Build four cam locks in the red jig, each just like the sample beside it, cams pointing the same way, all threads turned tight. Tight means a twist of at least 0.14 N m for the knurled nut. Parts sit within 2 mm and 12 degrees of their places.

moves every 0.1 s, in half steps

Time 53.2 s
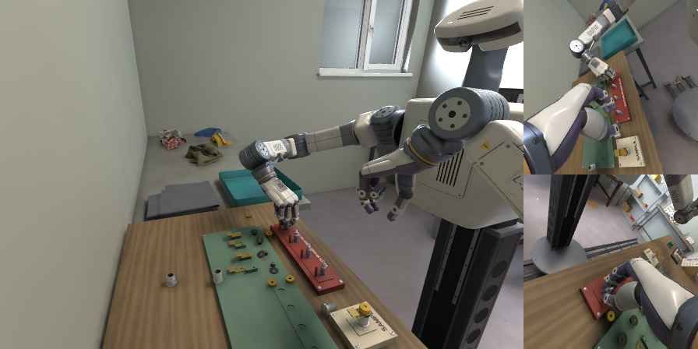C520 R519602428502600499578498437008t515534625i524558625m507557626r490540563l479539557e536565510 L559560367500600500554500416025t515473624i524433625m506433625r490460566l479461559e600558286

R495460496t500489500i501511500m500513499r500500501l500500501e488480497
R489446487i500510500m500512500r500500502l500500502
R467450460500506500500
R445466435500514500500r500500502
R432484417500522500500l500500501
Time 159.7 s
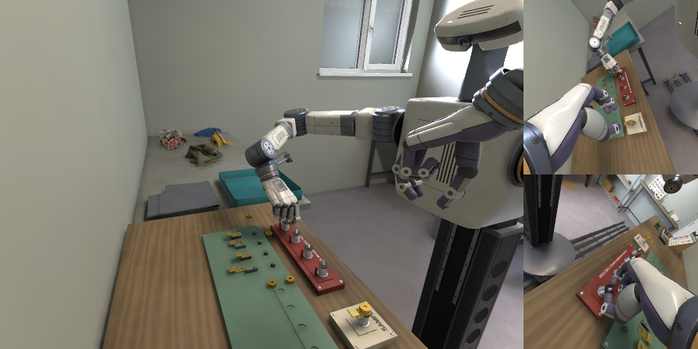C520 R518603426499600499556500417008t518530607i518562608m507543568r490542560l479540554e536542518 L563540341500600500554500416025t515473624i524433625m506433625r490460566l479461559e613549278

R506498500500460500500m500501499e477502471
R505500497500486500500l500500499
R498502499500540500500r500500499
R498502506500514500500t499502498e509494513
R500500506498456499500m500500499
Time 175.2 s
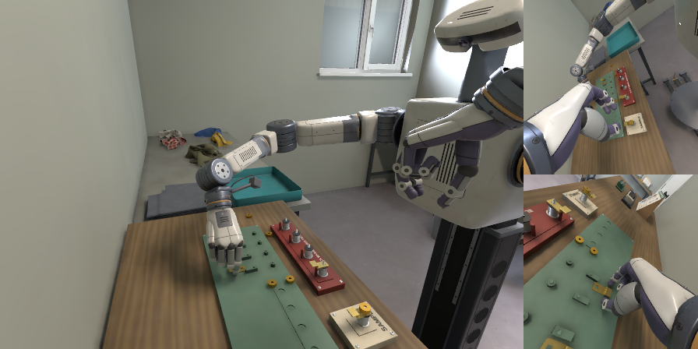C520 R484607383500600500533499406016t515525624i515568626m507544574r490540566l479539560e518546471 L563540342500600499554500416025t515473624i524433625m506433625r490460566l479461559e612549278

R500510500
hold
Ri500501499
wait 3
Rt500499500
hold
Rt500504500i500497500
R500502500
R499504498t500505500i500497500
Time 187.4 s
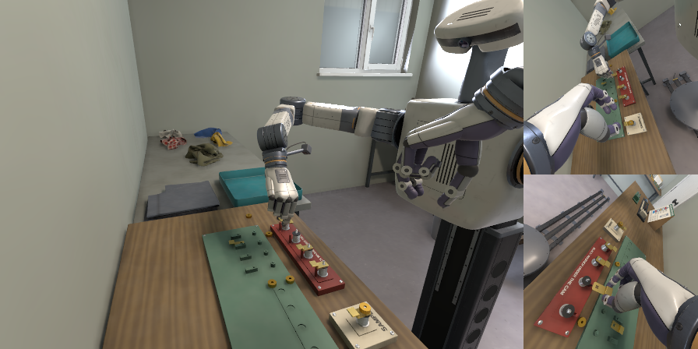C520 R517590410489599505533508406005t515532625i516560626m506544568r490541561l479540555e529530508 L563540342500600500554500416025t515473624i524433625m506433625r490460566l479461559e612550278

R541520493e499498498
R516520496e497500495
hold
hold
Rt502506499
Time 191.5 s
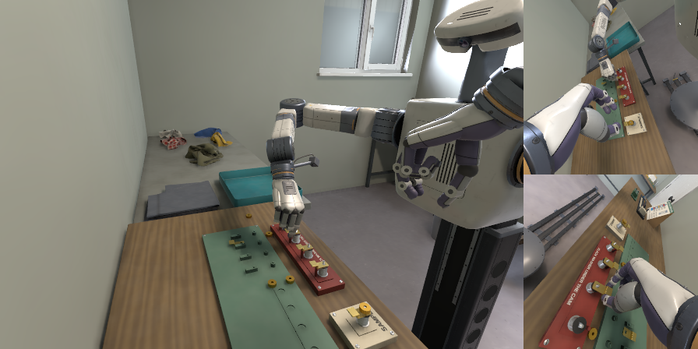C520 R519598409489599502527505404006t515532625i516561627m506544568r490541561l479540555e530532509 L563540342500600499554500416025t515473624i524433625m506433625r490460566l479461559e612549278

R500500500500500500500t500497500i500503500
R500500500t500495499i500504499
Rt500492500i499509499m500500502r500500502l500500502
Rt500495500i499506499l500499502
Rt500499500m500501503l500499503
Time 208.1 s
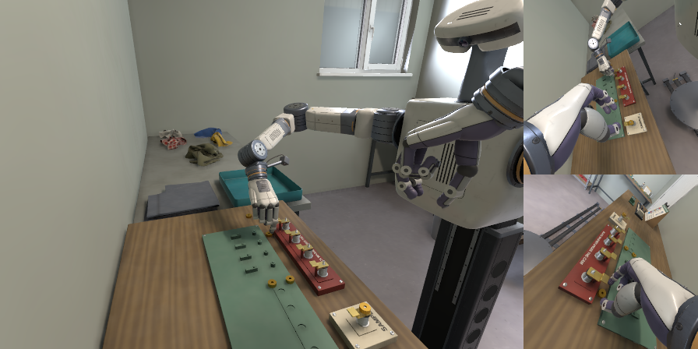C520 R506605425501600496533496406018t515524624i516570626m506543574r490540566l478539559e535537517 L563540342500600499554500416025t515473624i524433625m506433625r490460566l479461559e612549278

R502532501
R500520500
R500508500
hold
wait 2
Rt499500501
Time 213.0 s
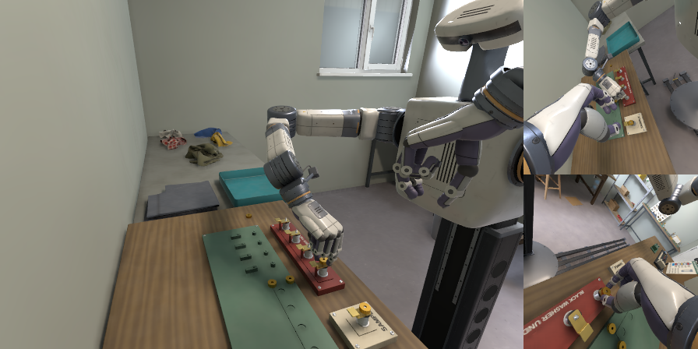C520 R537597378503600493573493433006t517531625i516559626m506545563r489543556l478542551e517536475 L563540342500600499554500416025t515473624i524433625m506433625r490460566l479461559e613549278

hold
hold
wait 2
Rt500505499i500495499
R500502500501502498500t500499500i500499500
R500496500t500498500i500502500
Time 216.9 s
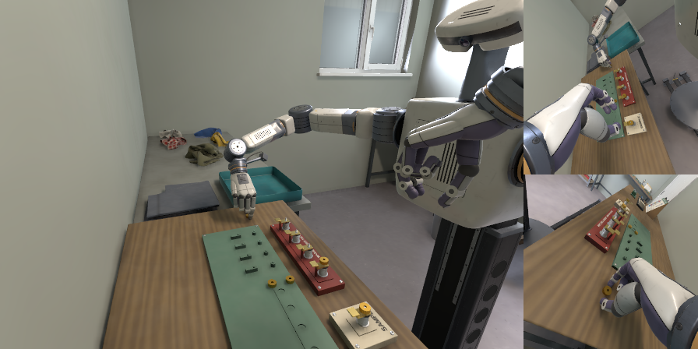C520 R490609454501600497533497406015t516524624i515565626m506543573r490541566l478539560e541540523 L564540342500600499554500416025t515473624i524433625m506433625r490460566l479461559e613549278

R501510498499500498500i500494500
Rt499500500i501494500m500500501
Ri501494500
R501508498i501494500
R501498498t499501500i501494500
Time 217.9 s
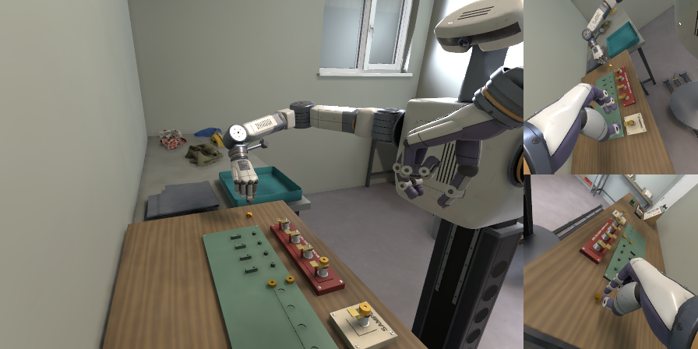C520 R492595451501600496538496408000t516532623i518546624m506543572r490540564l479539558e541536524 L563540342500600499554500416025t515473624i524433625m506433625r490460566l479461559e612549278

R557456431500472500500t500509499i501494498m500500497r500500497
R567482415500468500500i501495499m500500497r500500497l501500497
R575498409500466500500t499499502i499503502m500500504r500500503l500500503e467494462
R576500407500466500500t499501501e464492457
R577500407500466500500t499504501r500500504e459494447
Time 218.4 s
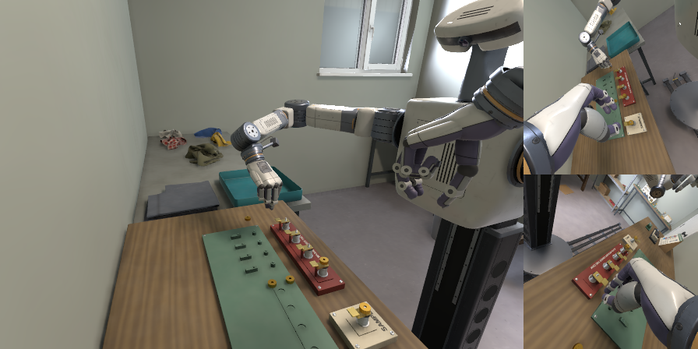C520 R510591429502600497562497422000t515534624i517548625m506543574r490540565l479539559e535534516 L563540342500600499554500416025t515473624i524433625m506433625r490460566l479461559e612549278

R564502424501472498500t500505500e465498453 Le502498499
R534502460t500506500
Rt500506500
Rt500506500
Rt501505498i501497499m500500499l500500499
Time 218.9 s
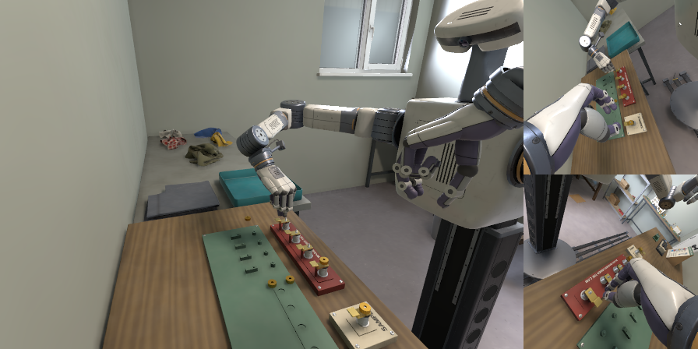C520 R516591422503600498569496428000t515539625i517551625m506543575r490540566l479539560e530533510 L563540342500600499554500416025t515473624i524433625m506433625r490460566l479461559e613549278

Rm500500498r500500498
Rl500500498
Rt500504499i500499500
R500500500t500505499i500499500m500500499
Rt500506499i500497499
Rm500500498r500501499l501501499
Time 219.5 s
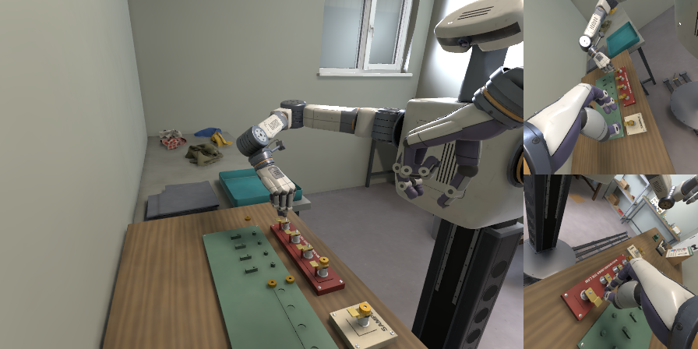C520 R516591422503600497569496428000t515539625i517550625m506543572r490540564l478539558e530533510 L563540342500600499554500416025t515473624i524433625m506433625r490460566l479461559e613549278

R501494498500506500500t501502499i500499500m500500499
R500488494500516500500t501493500i499510501m500500501r500500501l500500501
R495488474500534500500t500486500i498519501m500500503r500500502
R490492447500550500500t500486500i498522501l500499502
R486498417500560500500i499514499r500500502e484486475
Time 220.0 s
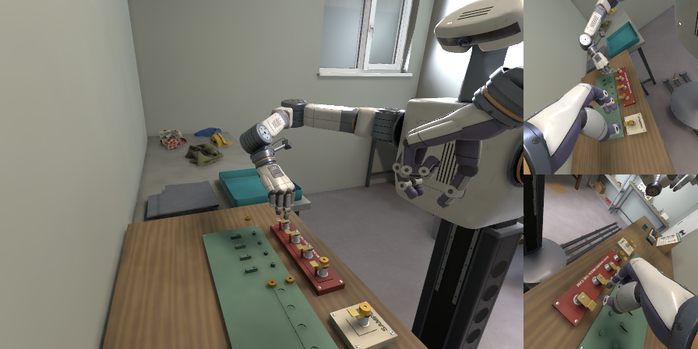C520 R515589417502600497552496415011t515528625i515565627m506543574r490541565l478539558e531532510 L563540342500600499554500416025t515473624i524433625m506433625r490460566l479461559e613549278

R482502400500564500500i500505498e473474453
R479506386499566502500e468464437
R479506382498568501500e466458422
R481504389498566501500e469448410
R481504395498562501500
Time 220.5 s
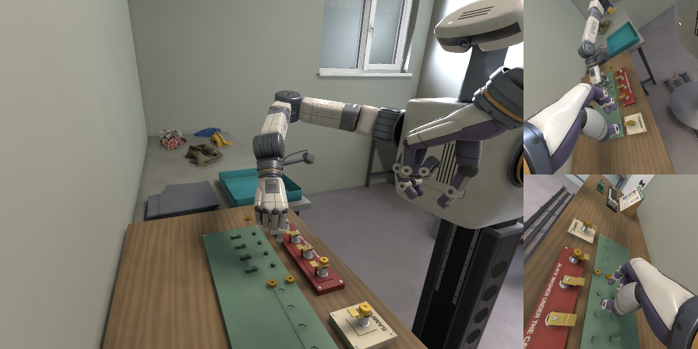C520 R510590390501600497498497400018t515524625i515570625m506543574r490540566l479539559e523524494 L563540342500600499554500416025t515473624i524433625m506433625r490460566l479461559e613549278

R483518402499554502500
R485540413499544502500
R486560436499532502500
R490568468499518502500
R496560493e493532481
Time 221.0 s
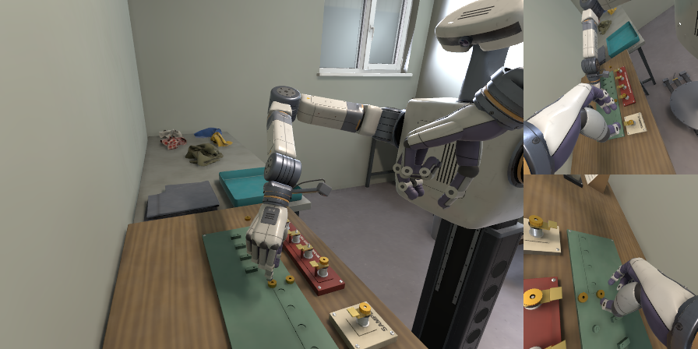C520 R507601371499600497465497406018t515524625i515570625m506543574r490540566l479539559e518522473 L563540342500600499554500416025t515473624i524433625m506433625r490460566l479461559e613549278

R499544502e496524493
R502526501e498512493
Re499506498
hold
hold
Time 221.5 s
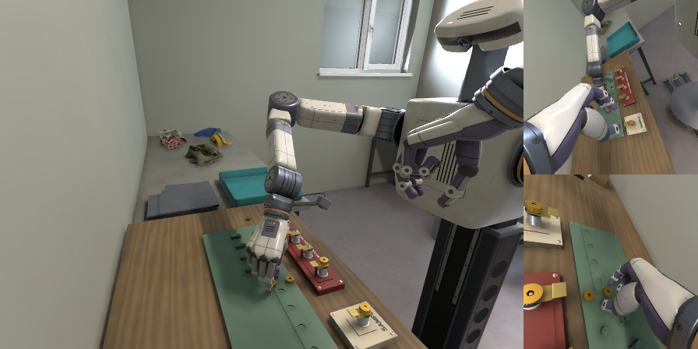C520 R507607371498600497465496406018t515524625i515570625m506543574r490540566l479539559e518526472 L563540342500600499554500416025t515473624i524433625m506433625r490460566l479461559e613549278

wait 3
R498504501t500507500i500497501
R496508501
Ri500496500
Rt500506500i500493500
Rt500506500
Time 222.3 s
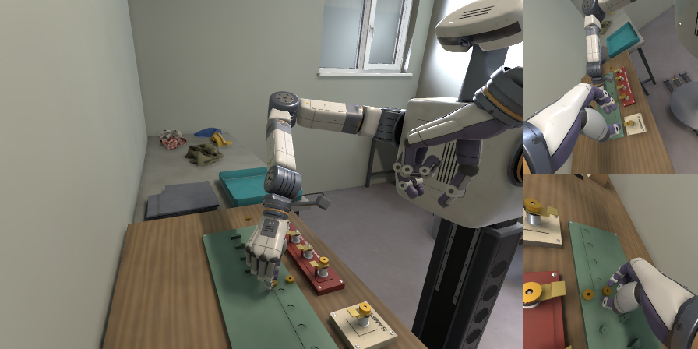C520 R507607372499600497465496406011t515529625i516566626m506543574r490540566l479539559e518526472 L563540342500600499554500416025t515473624i524433625m506433625r490460566l479461559e613549278

Rt500506500i500494500
Rt499507499i500493499
Rt500505498i501494498r500500499
R498498499t500510497i501491497m500500498r500500497l500501498
R498484499t501511497i502491497m500500497l501500497
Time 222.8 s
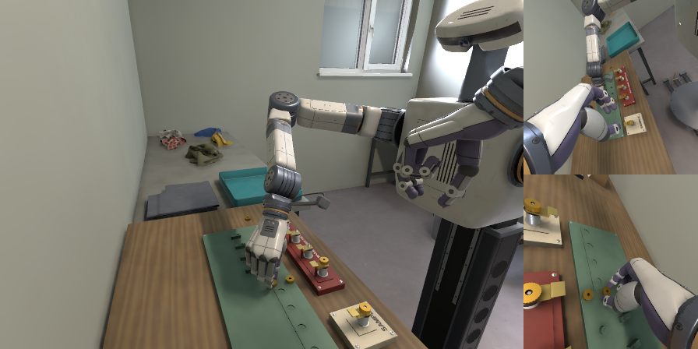C520 R507607372499600497465497406006t515531625i515561626m506543574r490540565l478539559e518525472 L563540342500600499554500416025t515473624i524433625m506433625r490460566l479461559e613549278

R498458499498498499500t501511497m500500497r500500497l501501497
R501438502498494499500m500500497r500500497l501501498
R506430514500478500500m500500497r500500497l501501498
R515438529500462500500
R520458547500448500500t502510497m500500497r500500497l500500498e509524567
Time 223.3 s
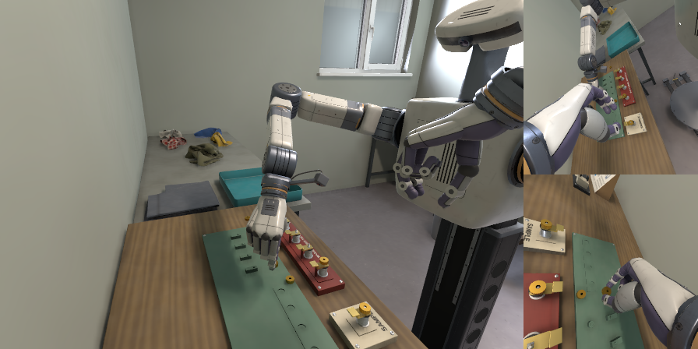C520 R508593374499600496478496403005t515532625i516561626m506544569r490540561l479540555e519518477 L563540342500600500554500416025t515473624i524433625m506433625r490460566l479461559e613549278

R529480562500436500500
R530498571500432500500m500500497r500501497l500500498
R532500571500430500500
R533502569500430500500m500500497l500501498
R533500567501430498500r499501498
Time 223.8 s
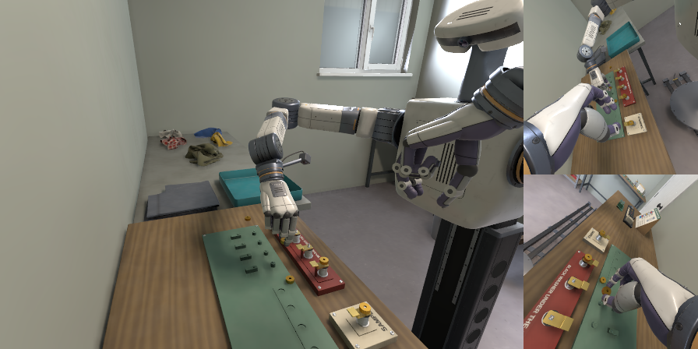C520 R516591391501600496533496406005t515532624i516561626m507544565r490541557l479541552e522531493 L563540342500600500554500416025t515473624i524433625m506433625r490460566l479461559e613549278

R532502571502432499500e508524523
R530504571502438499500m500501499r499501499e509510521
R531506569502452501500
R532508565502468501500
R522514548502484499500
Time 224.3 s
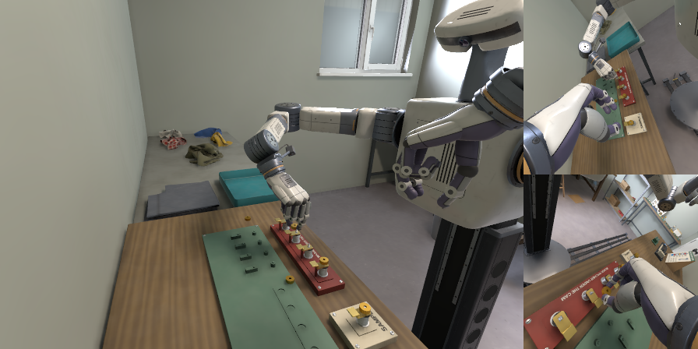C520 R524591408502600497572496431006t515532624i516561626m507545563r490542556l478541551e525535501 L563540342500600500554500416025t515473624i524433625m506433625r490460566l479461559e613549278

R511518528
R504516509
Rt503510497r500501500
hold
hold
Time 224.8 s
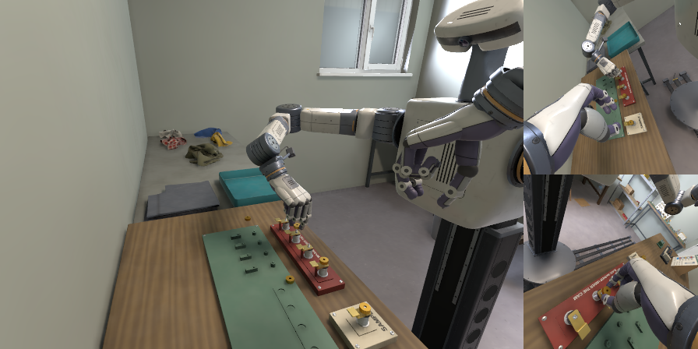C520 R525594411503600498574496432006t516532624i516561626m507545563r490543556l478541551e526536503 L563540342500600500554500416025t515473624i524433625m506433625r490460566l479461559e613549278

hold
R499502502496500501500
R498506499493500502500
R500510500
R500510500
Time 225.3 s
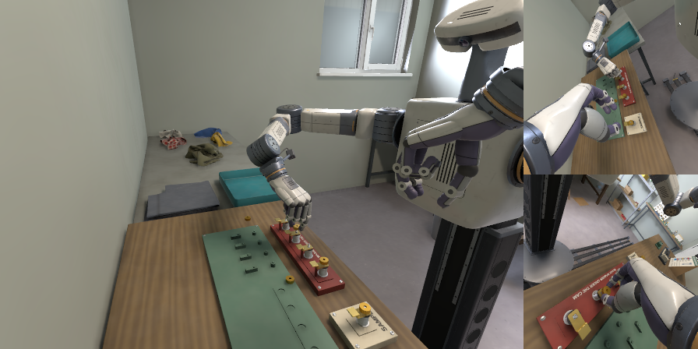C520 R525595411502600495574495433006t516532624i516561626m507545563r490543556l478541551e527537504 L563540342500600499554500416025t515473624i524433625m506433625r490460566l479461559e613549278

R500508500
R500508500
R500508500
R500508500
hold
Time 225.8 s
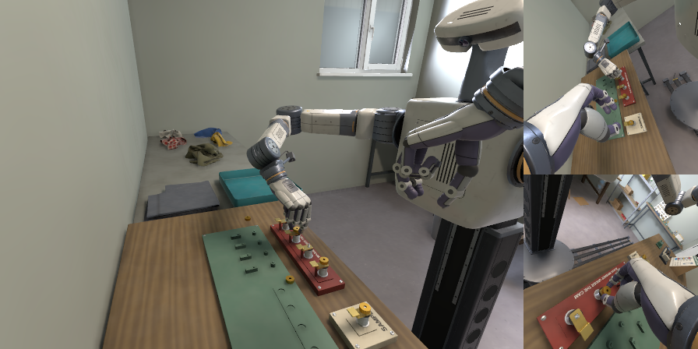C520 R525597411502600495574495433006t516533624i516562626m507545563r490543556l478541551e527538504 L563540342500600499554500416025t515473624i524433625m506433625r490460566l479461559e613549278

hold
hold
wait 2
Rt500505499i500495499
R500500500500502500500t500499500i500499500
R500494500t500498500i500502500
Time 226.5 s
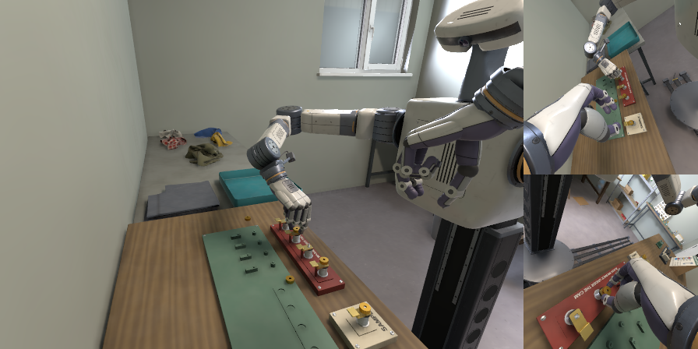C520 R525597411502600495573495432007t516532625i516562626m507545563r490543556l478541551e527538504 L563540342500600499554500416025t515473624i524433625m506433625r490460566l479461559e613549278

R500482500500500500500t500496500i500504500
R500456500500500500500t500493500i500508500m500500502r500499502l500499501e501478504
R500432500500504500500m500499505r500498504l501497503e504468507
R502414501502518501500i499504500m500500506r500499503l500498505e510456515
R502406501502534499500t499499500m500500506r500499506
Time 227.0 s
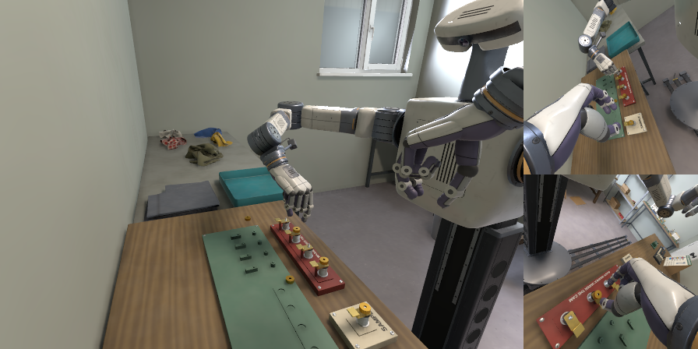C520 R525585411502600495570495429018t516524625i516570626m507544568r490541560l479539554e528532506 L563540342500600499555500416025t515473624i524433625m506433625r490460566l479461559e613549278

R500398500504552499500m500500506l500500502
R499398502504564499500m500500502r500499505l501500502
R496404513506568500500m500500502r500500502
R491416531504564499500m500500502r500500502l501500502e543458547
R481448553504550499500
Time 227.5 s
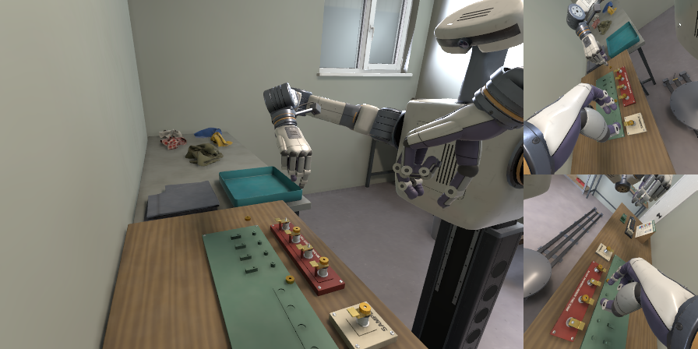C520 R524561414500600499526499403018t515524625i515570626m507544573r490540565l479539558e536521515 L563540342500600500554500416025t515473624i524433625m506433625r490460566l479461559e612549278

R475480570502534501500l500500502
R479508561502518501500
R488518536
R495516511
R498508501
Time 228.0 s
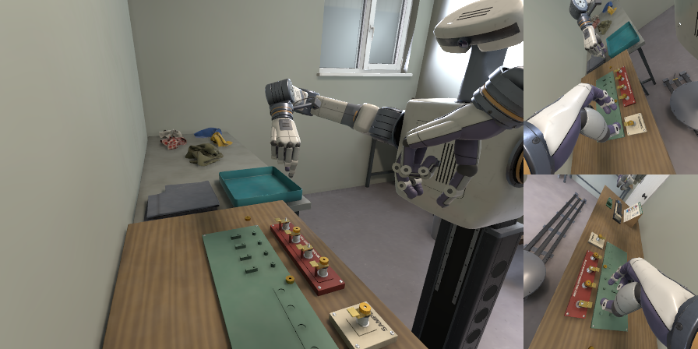C520 R520560425500600500510500401018t515524625i515570626m507544574r490540566l478539559e544524524 L563540342500600499554500416025t515473624i524433625m506433625r490460566l479461559e613549278

hold
hold
hold
Lt500501501i500498501m500501500
Lt500509502i499488502m499507496
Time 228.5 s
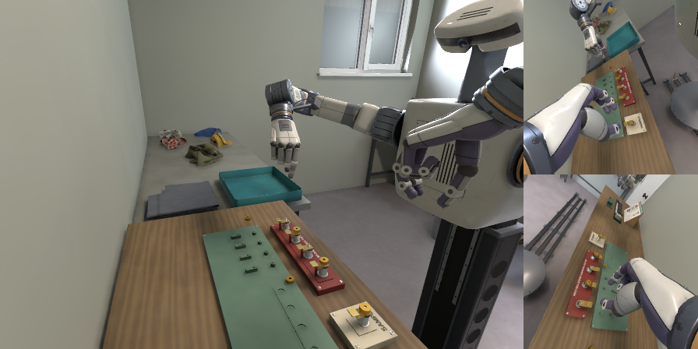C520 R520560425500600500510500401018t515524625i515570626m507544574r490540566l478539559e543524524 L563540342500600499554500416025t515474624i524433626m506433625r490460566l479461559e613549278

Lt500522502i497475502m499519478
Lt500532499i495468498m499520462
Lt500530497i493474496m499512460
Lm500504475
Li496494498m501501489
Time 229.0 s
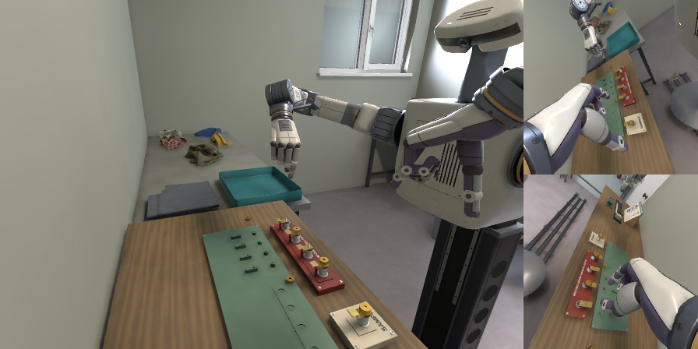C520 R520560425500600500510500401018t515524625i515570626m507544574r490540566l478539559e543524524 L563540342500600499554500416070t515510624i517395624m505455580r490460566l479461559e613549278

Lm501501494
hold
L495504503t500489502i499512502
L487510509500502500500i500512502
L472524519500506500500t500486501i500513501
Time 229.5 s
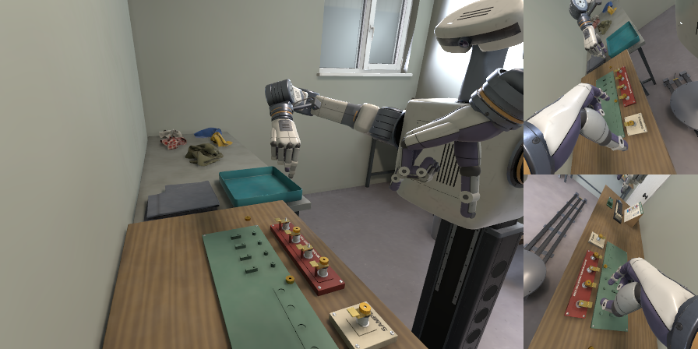C520 R520560425500600500510500401018t515524625i515570626m507544574r490540566l478539559e543524524 L562541343500600500554500416059t515504625i515404626m506456574r490460566l479461559e612549278

L454542533502508501500t500490500i500511500
L436556545502508501500t500491500i500511500
L425564552502508501500t500491500i500511500
R500500500 L422568555501510502500t500491500i500511500
L422570555501510502500t500492500i500511500
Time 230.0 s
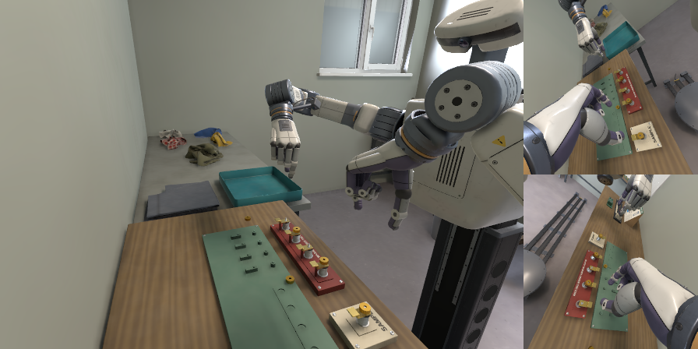C520 R520560425500600500510500401018t515524625i515570626m507544574r490540566l478539559e543524524 L547554353500600501548501412035t515489625i515421626m506456574r490460566l479461559e600558286

L422568555501508502500t500492500i500505500
L420570557502508501500t500491500i500506500
L421570555501510502500t500500499i500505499
L421570555501510502500t500491498i501514497m500500498r500500499l500500499
L428574551501510502500t500497499i500504499m500501500r499500500l501500500
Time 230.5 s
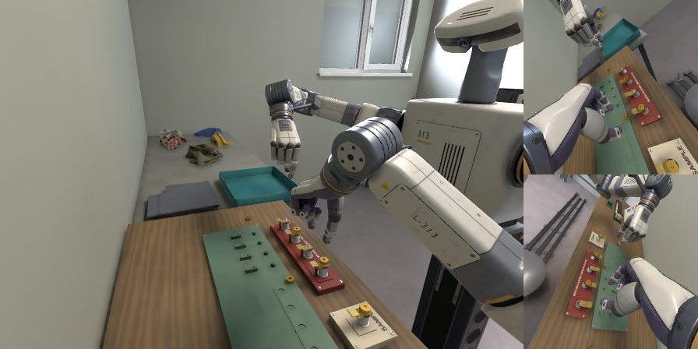C520 R520560425500600500510500401018t515524625i515570626m507544574r490540566l478539559e543524524 L527572367499600502540502408021t515480624i515433625m506456574r490460566l478461559e587566298

L438584545501508502500t501486498i501510498m500500499r500500498l500500499
L454598533501508502500t500500501i499494502m500500501r500500501l500500501
L474608518501508502500
L491604504
L498588499i500497500m500500501
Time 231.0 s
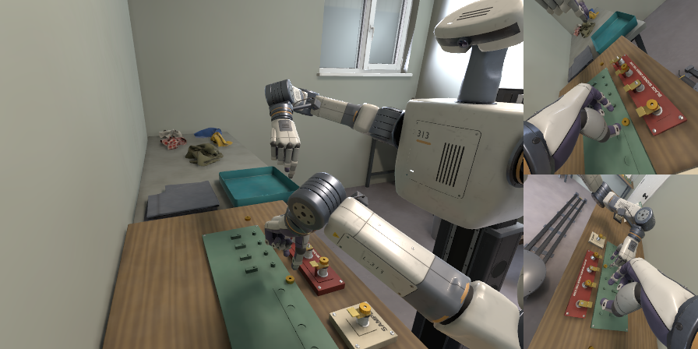C520 R520560425500600500510500401018t515524625i515570626m507544574r490540566l478539559e543524524 L517596374499600503534503406017t515476624i515431626m506456574r490460566l478461560e585576306

L501566498
L500544500500500500500
L500524500
L500510500
hold
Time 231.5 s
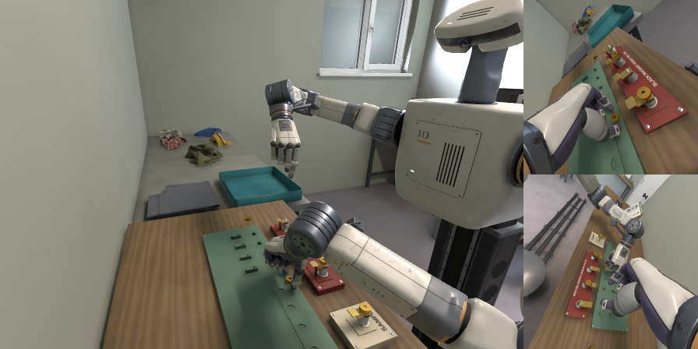C520 R520560425500600500510500401018t515524625i515570626m507544574r490540566l478539559e543524524 L517607374499600503533503406018t515476625i515430625m506456575r490460566l478461560e588581307

hold
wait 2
L501502498t500494500i500505500
L502504499502500501500
L502504499t500494500i500505500
Lt500494500i500505500
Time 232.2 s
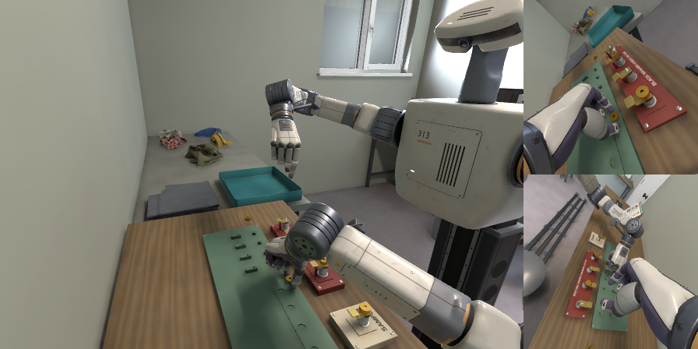C520 R520560425500600500510500401018t515524625i515570626m507544574r490540566l478539559e543524524 L517607374498600504534504406010t515471625i515435626m506457574r490460566l478461560e589581307

Li500505500
Lt500494500i500506500
Lt500498499i500502499
L500502500t501493498i501505498m500500499r500500499l501500499
L500494500t501489497i501509497m500500497r500500497l501500497
